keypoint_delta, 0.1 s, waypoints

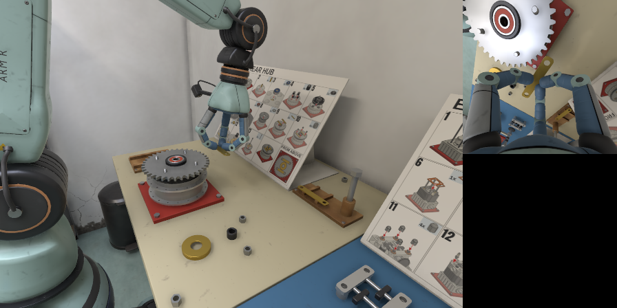R -21 228 515, -17 98 -10, 85 20 49, 8, tips 0 -20 133, 7 4 132, -7 5 132. Base. Camera 345, 0 42 91, 100 -1 0

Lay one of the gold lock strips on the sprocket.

R445509508506503507492499499t500504498i496497497m504497497 B500500500
